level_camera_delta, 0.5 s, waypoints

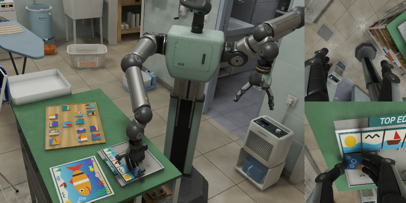R -3 960 1002, 7 99 9, -54 -4 84, 33, tips 0 -27 145, 23 24 146, 0 24 146, -23 24 146. L 493 622 1106, 0 100 0, -98 0 20, 126, tips 0 76 145, 23 -74 147, 0 -74 147, -23 -74 147. Base. Camera 1003, 4 51 86, 100 -7 0

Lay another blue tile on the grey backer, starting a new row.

R501501499500500500501t500499500i500501500m500501500r500501500 L500500500500500500500 B500500500
